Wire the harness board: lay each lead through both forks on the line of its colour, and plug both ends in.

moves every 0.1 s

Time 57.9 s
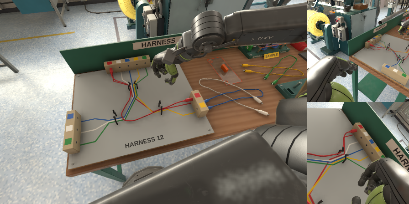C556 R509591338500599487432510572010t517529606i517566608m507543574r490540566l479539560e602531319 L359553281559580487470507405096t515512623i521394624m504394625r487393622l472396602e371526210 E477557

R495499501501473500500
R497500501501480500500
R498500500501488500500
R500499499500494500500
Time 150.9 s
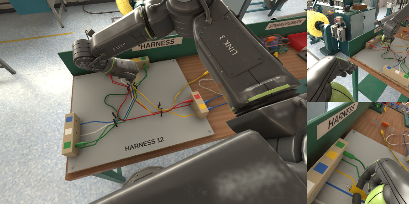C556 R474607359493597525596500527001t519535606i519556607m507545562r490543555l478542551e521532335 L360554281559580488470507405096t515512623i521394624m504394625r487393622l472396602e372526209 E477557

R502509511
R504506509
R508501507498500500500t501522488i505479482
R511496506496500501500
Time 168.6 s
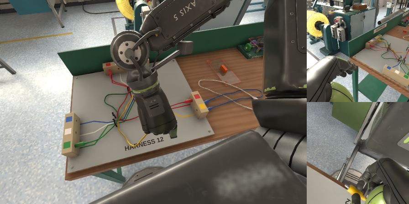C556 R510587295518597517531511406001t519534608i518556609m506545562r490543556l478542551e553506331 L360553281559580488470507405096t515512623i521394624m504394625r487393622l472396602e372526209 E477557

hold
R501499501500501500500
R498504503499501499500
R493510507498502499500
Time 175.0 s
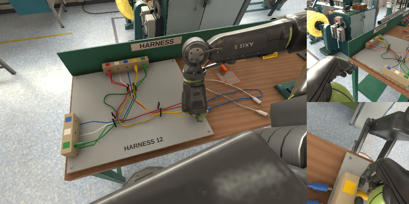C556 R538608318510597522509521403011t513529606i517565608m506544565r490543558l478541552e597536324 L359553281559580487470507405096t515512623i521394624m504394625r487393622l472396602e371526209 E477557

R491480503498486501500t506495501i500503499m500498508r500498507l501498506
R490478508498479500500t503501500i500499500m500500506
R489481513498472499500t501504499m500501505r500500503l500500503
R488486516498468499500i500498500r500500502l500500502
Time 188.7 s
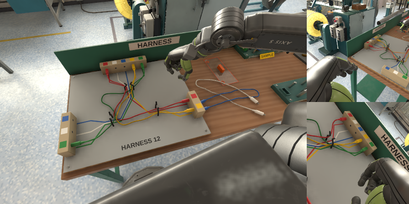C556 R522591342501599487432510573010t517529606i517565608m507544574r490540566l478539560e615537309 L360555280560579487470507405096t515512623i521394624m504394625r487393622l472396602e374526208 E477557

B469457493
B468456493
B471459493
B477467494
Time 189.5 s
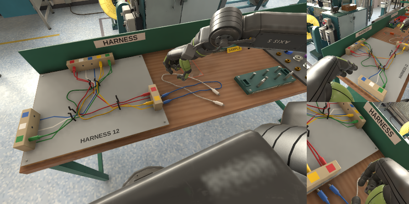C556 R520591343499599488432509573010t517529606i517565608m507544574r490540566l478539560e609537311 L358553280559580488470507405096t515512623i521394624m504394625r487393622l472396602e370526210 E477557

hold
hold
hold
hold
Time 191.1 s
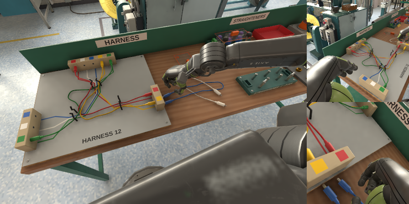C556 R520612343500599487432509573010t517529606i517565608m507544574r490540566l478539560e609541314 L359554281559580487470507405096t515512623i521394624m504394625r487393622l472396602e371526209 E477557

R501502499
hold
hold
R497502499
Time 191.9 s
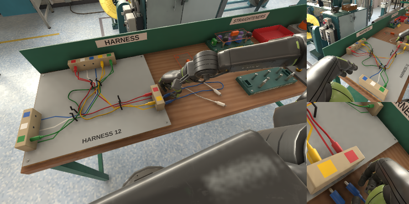C556 R516618341499599487431509572010t517529606i517565608m507544574r490540566l478539560e605542318 L359554281559580487470507405096t515512623i521394624m504394625r487393622l472396602e371526209 E477557

R498508498
R501503499
hold
hold
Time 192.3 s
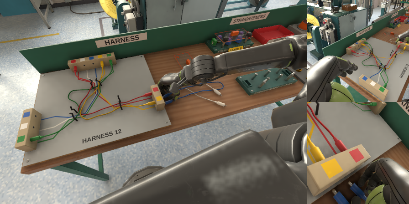C556 R516620341499599488431508572010t517529606i517565608m507544574r490540566l478539560e604543319 L359553281559580487470507405096t515512623i521394624m504394625r487393622l472396602e371526209 E477557

hold
hold
hold
Rt500503500i500497500
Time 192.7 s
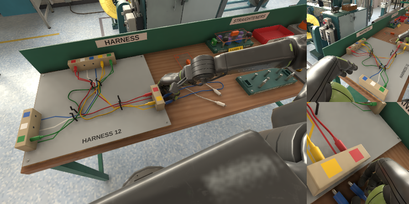C556 R516620341499599488431509572010t517529606i517565608m507544574r490540566l478539560e604543319 L359554281559580487470507405096t515512623i521394624m504394625r487393622l472396602e371526209 E477557

R501500499t500504500i500495500
Rt500504500
R501499500t500503500i500495500
R501492500i500495500
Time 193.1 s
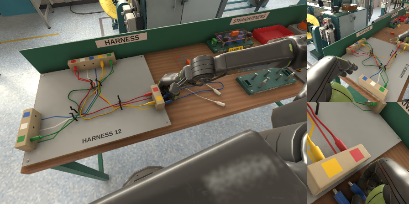C556 R516620341499599487431509572004t517533606i518561608m507544574r490540566l478539560e604543319 L359554281559580487470507405096t515512623i521394624m504394625r487393622l472396602e371526209 E477557

R501483499t500502500i500495500
R502470499500502500500t500498499i500499499
R502457501498505500500t501508495i502492494m500500499r500501499l501500499
R502446502497507499500t503517490i504484489m500500497r500500497l501500497
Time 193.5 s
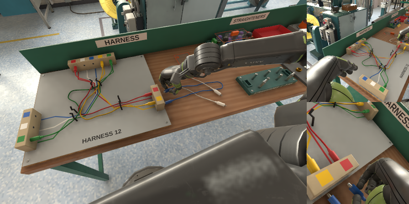C556 R516611341499599487433509574003t517533606i518558608m507544574r490540566l478539560e606540316 L359553281559580487470507405096t515512623i521394624m504394625r487393622l472396602e371526209 E477557

R502441502497509499500t504523486i505480486
R502438502497511500500t503522486m500500497r500500497
R502438502498512501500t503523485i505479485m500500497r500500497l501500498e498479497
R502438503502512502500m500500497l501501498e498478496
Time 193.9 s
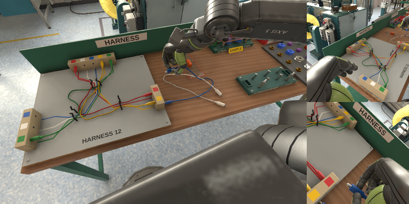C556 R516582343496599483447512584000t518535606i519557607m507544570r490540562l479539556e607532315 L359554281559580487470507405096t515512623i521394624m504394625r487393622l472396602e371526209 E477557

R502437503505512503500t502523485m500500497r500500497l500500498e498480496
R503438502507512504500i505478484m500500497l500500498e497481496
R503437502509512505500m500500497r500501497l500500498e496479495
R502439502509512505500
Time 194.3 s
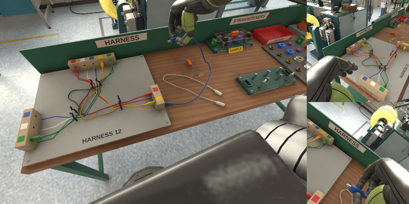C556 R516554345488599495463500593000t518536606i519557608m507544566r490540559l479540554e606524312 L359553281559580487470507405096t515512623i521394624m504394625r487393622l472396602e371526210 E477557

R502438503508512505500m500500497l500501498
R502439503505511506500
R502439503502511508500m500501498r499501499e490475495
R503439503500511510500e489475494
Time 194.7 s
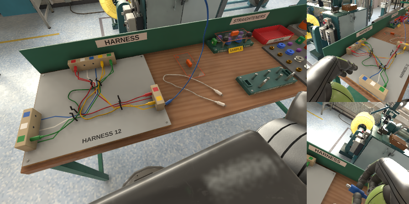C556 R516527347479598506480490598000t518536606i519557608m507544563r490541557l478541552e602513311 L359553281559580487470507405096t515512623i521394624m504394625r487393622l472396602e371526210 E477557

R503439502499510511500i505478483r500501499l500501499e488476495
R503439502499510512500e486476495
R503439503500511512500e485476494
R502442503500511511500r500501499e483476493
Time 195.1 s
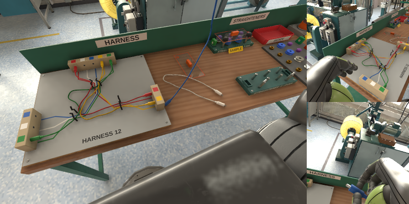C556 R516500349464593510499489599000t518536606i519557608m507545563r490542556l478542551e596503309 L359554281559580487470507405096t515512623i521394624m504394625r487393622l472396602e371526210 E477557

R502445502501510510500e483476492
R502449502503510508500
R502454502504510506500
R502463501504508504500
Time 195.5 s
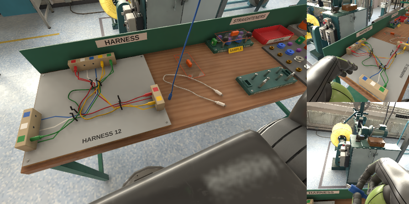C556 R516480351455588517513487598000t518536606i519557608m507545563r490543556l478542551e588493305 L359553281559580487470507405096t515512623i521394624m504394625r487393622l472396602e371526210 E477557

R503470500504506502500
R503480501503504501500
R502488501503503501500
R502495500
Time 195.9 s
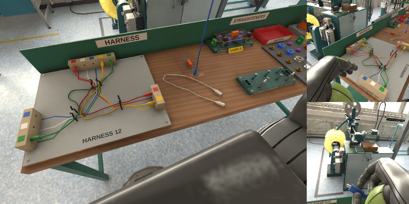C556 R517468352455585525522483596000t518536606i519557608m507545563r490543556l478542551e583488303 L359554281559580487470507405096t515512623i521394624m504394625r487393622l472396602e371526210 E477557

hold
hold
hold
hold
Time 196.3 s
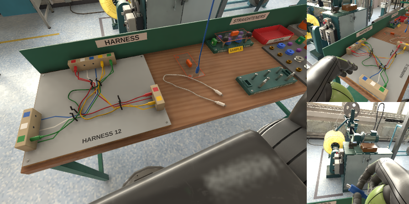C556 R517468352455585527523482596000t518536606i519557608m507545563r490543556l478542551e583488303 L359553281559580488470507405096t515512623i521394624m504394625r487393622l472396602e371526210 E477557

hold
hold
R503499499
hold
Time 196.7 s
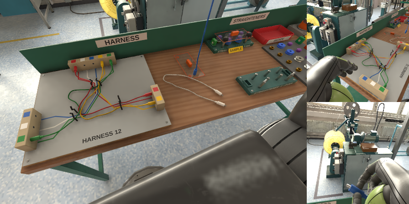C556 R517468352455585527522482596000t518536606i519557608m507545563r490543556l478542551e583488303 L359554281559580487470507405096t515512623i521394624m504394625r487393622l472396602e371526210 E477557

hold
hold
hold
hold
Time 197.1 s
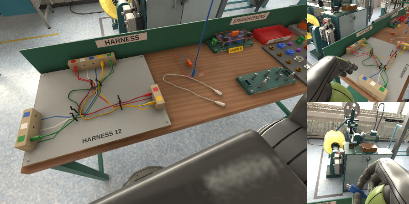C556 R517468351455585527522482596000t518536606i519557608m507545563r490543556l478542551e583488303 L359554281559580487470507405096t515512623i521394624m504394625r487393622l472396602e371526210 E477557

hold
hold
hold
hold
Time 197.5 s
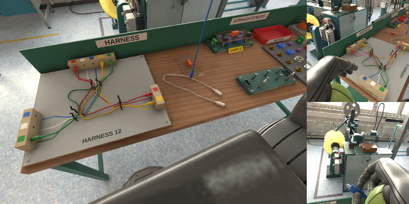C556 R517468352455585527522482596000t518536606i519557608m507545563r490543556l478542551e583488303 L359554281559580487470507405096t515512623i521394624m504394625r487393622l472396602e371526210 E477557

hold
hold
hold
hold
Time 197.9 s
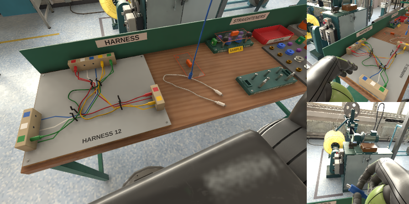C556 R517468352455585527522482596000t518536606i519557608m507545563r490543556l478542551e583488303 L359553281559580487470507405096t515512623i521394624m504394625r487393622l472396602e371526210 E477557

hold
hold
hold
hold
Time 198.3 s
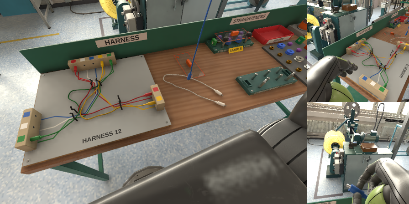C556 R517468352455585527522482596000t518536606i519557608m507545563r490543556l478542551e583488303 L359554281559580487470507405096t515512623i521394624m504394625r487393622l472396602e371526210 E477557

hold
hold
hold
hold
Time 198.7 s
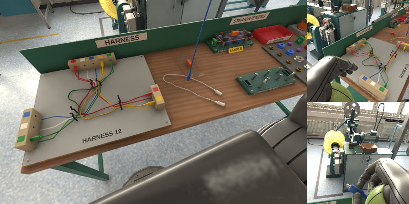C556 R517468352455585527522482596000t518536606i519557608m507545563r490543556l478542551e583488303 L359554281559580487470507405096t515512623i521394624m504394625r487393622l472396602e371526210 E477557

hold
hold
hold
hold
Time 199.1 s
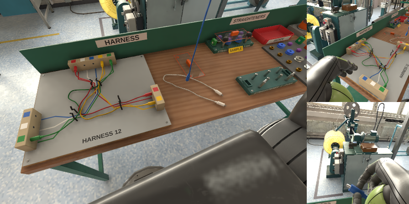C556 R517468352455585527522482596000t518536606i519557608m507545563r490543556l478542551e583488303 L359554281559580487470507405096t515512623i521394624m504394625r487393622l472396602e371526210 E477557

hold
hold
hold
B502503500
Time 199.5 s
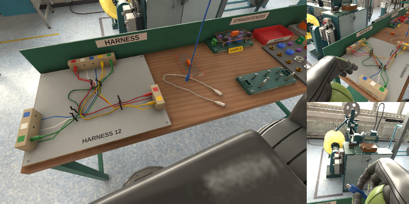C556 R517468352455585527522482596000t518536606i519557608m507545563r490543556l478542551e583488303 L359554281559580487470507405096t515512623i521394624m504394625r487393622l472396602e371526210 E477557

B509512502
B518525504
B525536506
R487500503 B529543506
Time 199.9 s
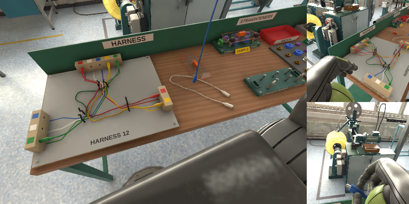C556 R517468351454584527523482596000t518536606i519557608m507545563r490543556l478542551e577488304 L359552281558580488470507405096t515512623i521394624m504394625r487393622l472396602e366526211 E477557

B531544507
B529541506
B523533505
B514521503
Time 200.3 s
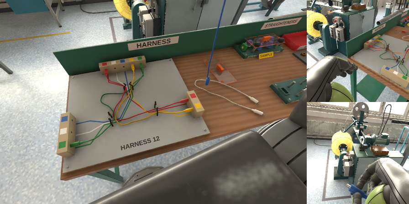C556 R517468352455585526522482596000t518536606i519557608m507545563r490543556l478542551e586488302 L360554281560579487470507405096t515512623i521394624m504394625r487393622l472396602e374526209 E477557

B506508502
hold
R506499498500500500500
hold
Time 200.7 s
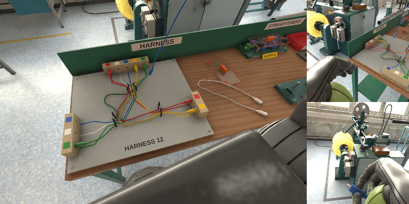C556 R519468351454585527523482596000t518536606i519557608m507545563r490543556l478542551e585488303 L360553280559580488470507405096t515512623i521394624m504394625r487393622l472396602e372526209 E477557

hold
hold
hold
hold
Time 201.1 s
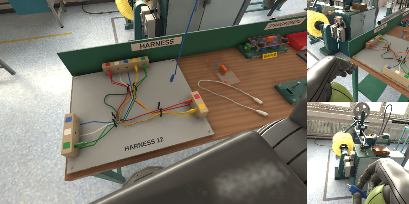C556 R517468352455585527522482596000t518536606i519557608m507545563r490543556l478542551e584488303 L359554281559580487470507405096t515512623i521394624m504394625r487393622l472396602e372526210 E477557

Rt503522486i505478482
hold
hold
hold
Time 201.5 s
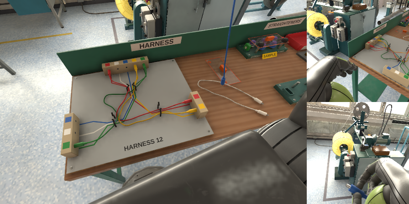C556 R517468352455585527523482596000t518536606i519556608m507545563r490543556l478542551e583488303 L359553281559580488470507405096t515512623i521394624m504394625r487393622l472396602e371526210 E477557

hold
hold
hold
hold
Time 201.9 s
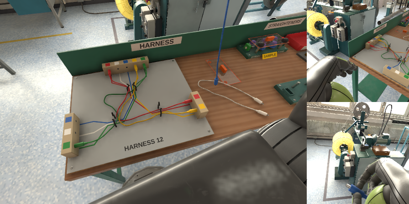C556 R517468352455585527522482596000t518536606i519556608m507545563r490543556l478542551e583488303 L359554281559580487470507405096t515512623i521394624m504394625r487393622l472396602e371526210 E477557

hold
hold
hold
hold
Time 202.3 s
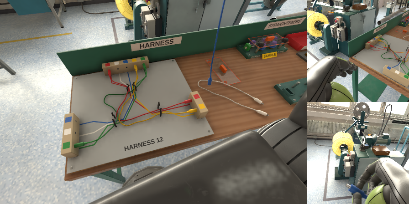C556 R517468352455585527523482596000t518536606i519556608m507545563r490543556l478542551e583488303 L359553281559580487470507405096t515512623i521394624m504394625r487393622l472396602e371526210 E477557

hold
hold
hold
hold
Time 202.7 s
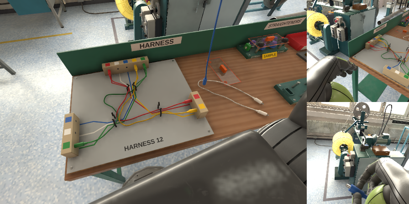C556 R517468351455585527522482596000t518536606i519556608m507545563r490543556l478542551e583488303 L359554281559580487470507405096t515512623i521394624m504394625r487393622l472396602e371526210 E477557

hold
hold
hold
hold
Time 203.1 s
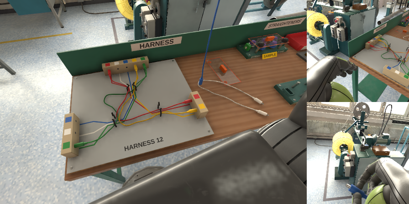C556 R517468351455585527522482596000t518536606i519556608m507545563r490543556l478542551e583488303 L359554281559580487470507405096t515512623i521394624m504394625r487393622l472396602e371526210 E477557

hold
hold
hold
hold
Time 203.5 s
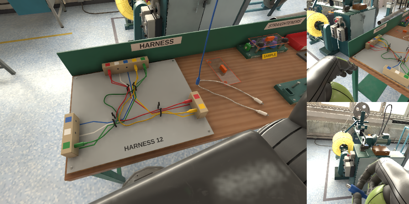C556 R517468351455585527522482596000t518536606i519556608m507545563r490543556l478542551e583488303 L359554281559580487470507405096t515512623i521394624m504394625r487393622l472396602e371526210 E477557

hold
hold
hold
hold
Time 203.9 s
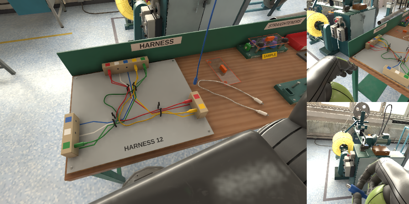C556 R517468351455585527522482596000t518536606i519556608m507545563r490543556l478542551e583488303 L359554281559580487470507405096t515512623i521394624m504394625r487393622l472396602e371526210 E477557

R504500503
R508501507499501500500
R514503513498502500500
R518504518497503500500
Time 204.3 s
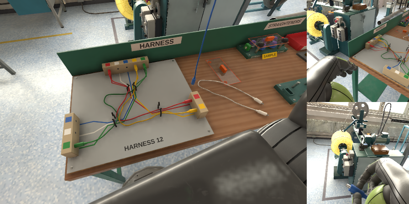C556 R519468354455586526523483596000t518536606i519556608m507545563r490543556l478542551e584489304 L359554281559580487470507405096t515512623i521394624m504394625r487393622l472396602e371526210 E477557

R522505523497504500500
R524506526497504500500
R525506527497504500500
R526506527497504500500
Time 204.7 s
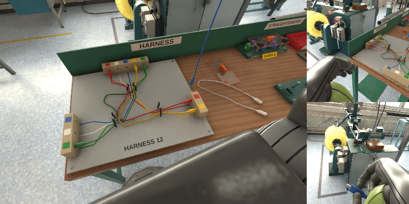C556 R529471366457587524529488595000t518536606i519557608m507545563r490543556l478542551e585491306 L359553281559580487470507405096t515512623i521394624m504394625r487393622l472396602e371526210 E477557

R526506527497505500500
R525506527496505501500
R525506527496504501500
R525507528497504500500
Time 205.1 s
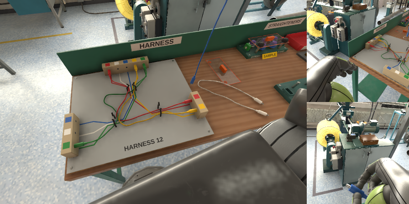C556 R540475378458588521536494593000t518536606i519557608m507545563r490543556l478542551e584493309 L359553281559580487470507405096t515512623i521394624m504394625r487393622l472396602e371526210 E477557

R524507527497504500500
R522508525497504500500
R513512519498503500500
R502518511498500500500
